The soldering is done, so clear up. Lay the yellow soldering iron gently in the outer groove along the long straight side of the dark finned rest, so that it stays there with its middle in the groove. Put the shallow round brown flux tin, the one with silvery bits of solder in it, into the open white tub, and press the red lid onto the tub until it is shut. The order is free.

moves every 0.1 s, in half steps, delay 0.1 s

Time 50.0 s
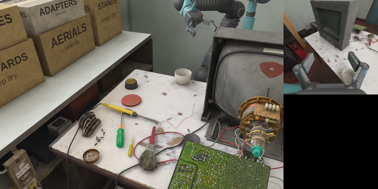C534 R568590500535537414407503463096e631592590

hold
R497506500503502500500
R490516500507506500500
R480536500515514504500
R467556500524522505500
R459570501531528506500
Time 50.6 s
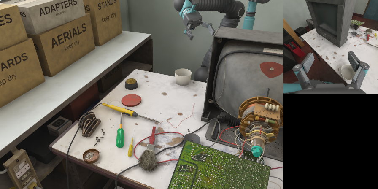C534 R564597500527547416404505472096e632592592

R453580499536530505500
R453582499538532506500
R452582501537532508500
R455578503535532507500
R456576502534530505500
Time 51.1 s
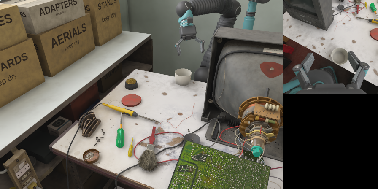C534 R553617500504570429400504499096e628592596

R466558502526524505500
R476538502516516505500
R489520502510510503500
R494510501
hold
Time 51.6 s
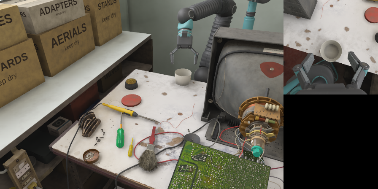C534 R546628500491582443401500515096e621590598

hold
hold
R499516492
R498534483
R497550478
R497554478
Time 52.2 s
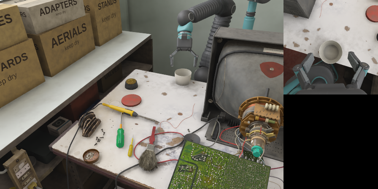C534 R545632498491582443401500515096e620589598

R496544482
R498528489
R500512497
R500504500
hold
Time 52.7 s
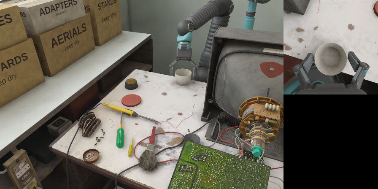C534 R545641494491582443401500515096e617588597

R500500500502500501481
hold
hold
hold
hold
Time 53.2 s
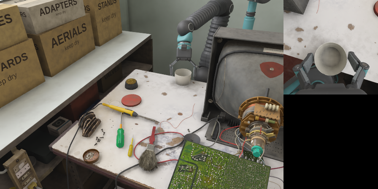C534 R545641494491582444401499515094e617588597

hold
hold
hold
R502492497
R508484493
R525482477
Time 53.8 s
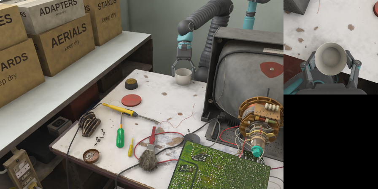C534 R546640494491582444401500515078e616588597

R546486459
R560494447
R562500444
R551508453498500499500
R536514469
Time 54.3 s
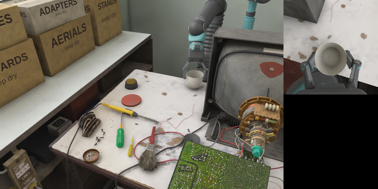C534 R559639481491582444401499516078e607587601

R518514486
R506512495500500500518
hold
hold
R499500502
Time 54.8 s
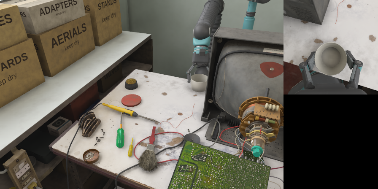C534 R562641479491582444401499516095e605587600

hold
hold
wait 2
R500488500
R498474499500500500476
R494456495498500499500
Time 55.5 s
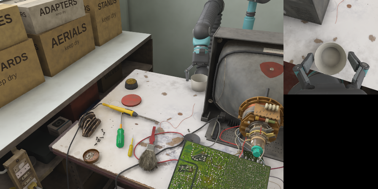C534 R561640479491582444401500516096e605587601

R486444489
R463448472494504501500
R438464453492506501500
R415480436490508503500
R403488426488508503500
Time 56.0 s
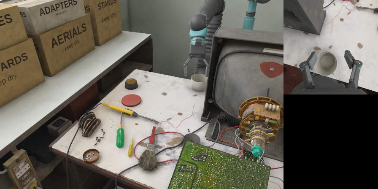C534 R552628472489580441402500518072e602584589

R398492423486508505500
R396494422485510504500
R398496420485510504500
R399498418486510505500
R402502418486510505500
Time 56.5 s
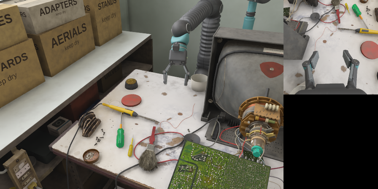C534 R525626451483572433403501526072e589582567

R404508415485510506500
R405512413485512506500
R405514413485512506500
R405512413484512508500
R405512413484512508500
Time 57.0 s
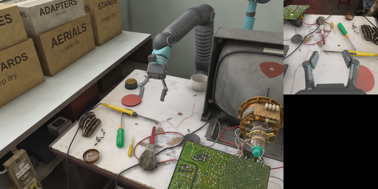C534 R499629429473563427406500535072e572588545

R408514413485510506500
R408514413485510506500
R406514412485512506500
R406512412485512506500
R410512417485510506500
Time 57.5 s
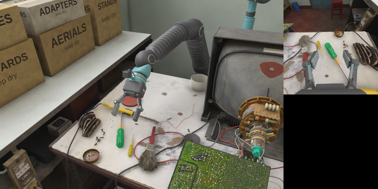C534 R474632406463553424410500544072e554602524

R418510423485510506500
R439508444488508506500
R462506464
R483498482495502504500
R493500492
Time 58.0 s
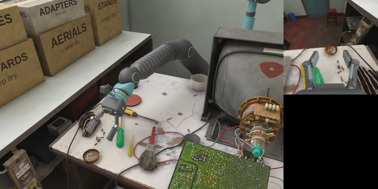C534 R459635392456545422413501549072e544616512

R500498497
hold
hold
hold
R496508492
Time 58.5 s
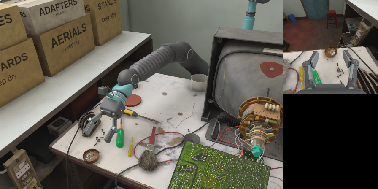C534 R458635390456544422413500549072e544617511

R492518484497502500500
R487530475495502504500
R483532470494500505500
R483536470495500504500
R488528476
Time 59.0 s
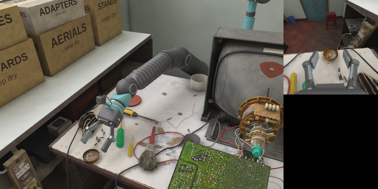C534 R454642384454540421413500550072e541624506

R494516485
R494510491
R498504496
hold
hold
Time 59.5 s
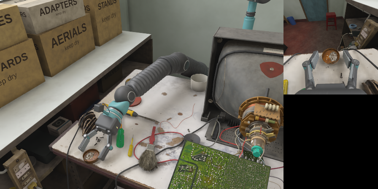C534 R453645382454539420413500550072e539628504

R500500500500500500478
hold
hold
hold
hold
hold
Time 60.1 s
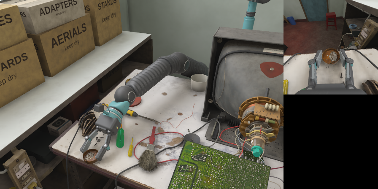C534 R453645382454539420413500550053e539628504

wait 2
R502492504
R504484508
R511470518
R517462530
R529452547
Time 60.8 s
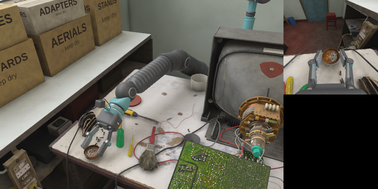C534 R455640385454539420414500550054e542622507

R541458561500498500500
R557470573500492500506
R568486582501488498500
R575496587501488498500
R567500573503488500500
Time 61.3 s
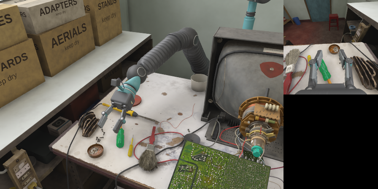C534 R468633402458539418411500545050e552604522

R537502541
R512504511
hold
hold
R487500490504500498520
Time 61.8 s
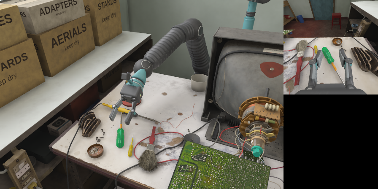C534 R475633410462540417409500542050e559596531

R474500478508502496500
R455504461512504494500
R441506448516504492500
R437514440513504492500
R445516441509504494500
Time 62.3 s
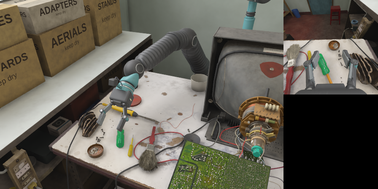C534 R465634400462550422410500544070e551605522

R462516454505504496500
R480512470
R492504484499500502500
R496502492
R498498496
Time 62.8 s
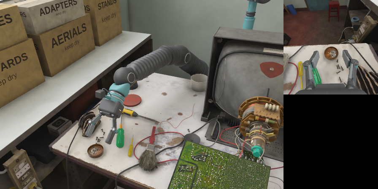C534 R458638391462553424411500545070e541621509

hold
hold
hold
R496510495
R493520490
R490530483
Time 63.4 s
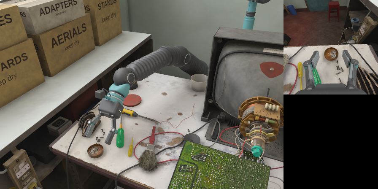C534 R458638391462553424411500545070e540622508

R489528482
R491526486
R494514491
R498504496
hold
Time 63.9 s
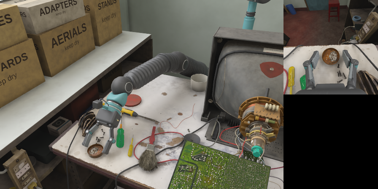C534 R455645386462553424411500545070e538628504

hold
R500498500500500500477
hold
hold
hold
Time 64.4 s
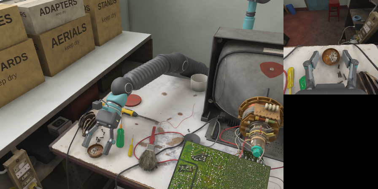C534 R455645386462553424411500545070e538628504

hold
hold
hold
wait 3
R502494504
R502486507
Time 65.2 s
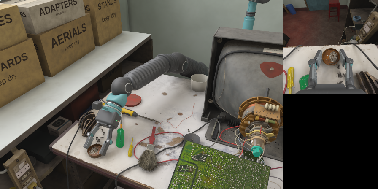C534 R455645386462553424411500545052e538628505

R503476510
R504472511
R506474509
R504482505
R500492503
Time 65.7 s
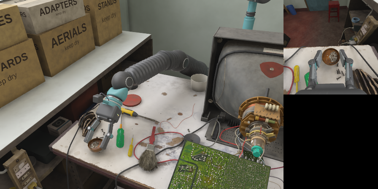C534 R456640389462553424411500545052e539626506

hold
R500498500
hold
hold
R506494509
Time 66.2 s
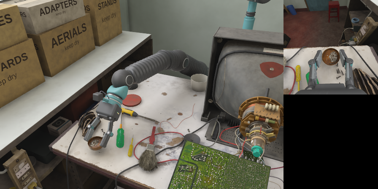C534 R456639389462553424411500545052e539626506

R512488521
R523478540
R536478555500498500500
R554480568500494500500
R569490575503490500500
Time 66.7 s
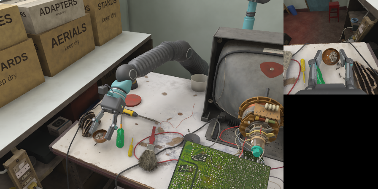C534 R461635396462552424411500545052e545614514

R576498578503490500500
R580500580501488498500
R580502580501488498500
R580502580501488498500
R582504580503488500500
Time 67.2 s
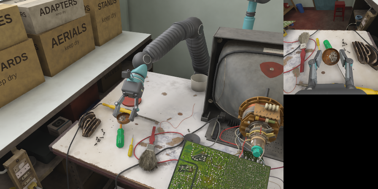C534 R483634419470552420407500536052e565591539

R581504579503486500500
R579504578501488498500
R573508576501488498500
R565518569
R554530561501494498500
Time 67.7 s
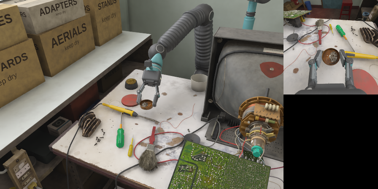C534 R503636439478552418403499526052e581584558

R541536551
R530536540
R519532527
R512524517
R507514508
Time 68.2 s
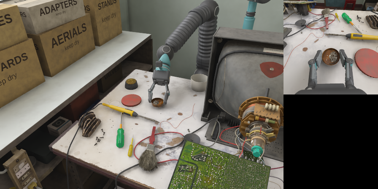C534 R512644450479553418403500524052e586583565

R503508502
R500504500
hold
hold
R500500500
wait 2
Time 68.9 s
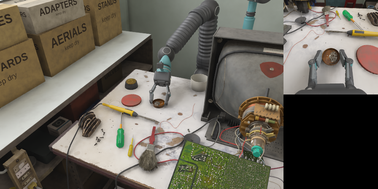C534 R513645451479553418403500524052e587583565

hold
R500500500500500500514
hold
hold
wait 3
R500498500
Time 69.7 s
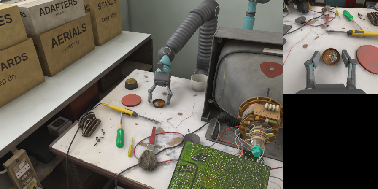C534 R513645451479553418403500524066e587583565

R500492500
R501484498503500500460
R507476498510500497460
R516474495516502495460
R524478495525504494500
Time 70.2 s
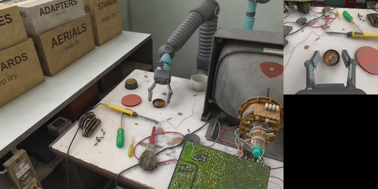C534 R514642451480557420403500524066e588583566

R525486494528504493460
R516492495522504494464
R510496497515502496500
hold
R502498501503500500500
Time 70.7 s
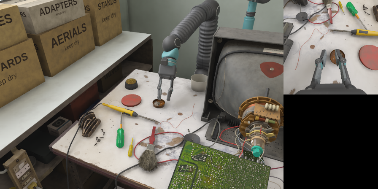C534 R518639449481571433404500527017e587583564

R502500501
hold
hold
hold
R500506500
R500512500501502498500
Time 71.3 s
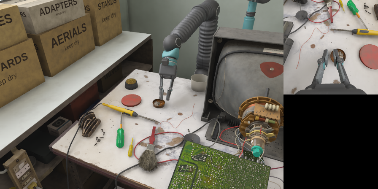C534 R519639449481572433404499527015e587583564

R500520500
R502524501
R502520501
R500512500
R500504500
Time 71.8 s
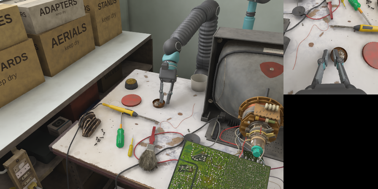C534 R519644449481572434404500528015e587583564

hold
R500500500500500500485
R500500500
hold
hold
